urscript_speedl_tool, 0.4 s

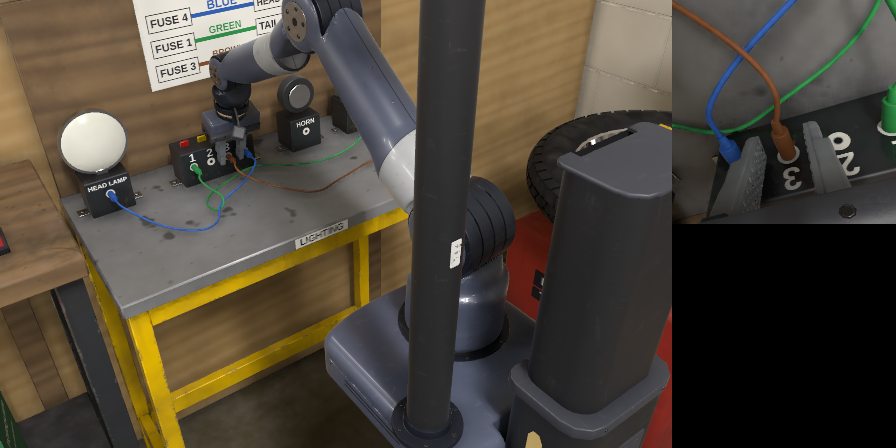R -253 637 1220, -17 95 26, -84 0 -55, 32. Base. Camera 1541, -2 56 83, 100 4 0

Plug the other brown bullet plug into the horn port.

speedl(in_tool([0.023, -0.051, -0.105, 0.10, -0.02, 0.30]), a=5)
rq_move(180)
set_base([0.000, 0.000, 0.000])
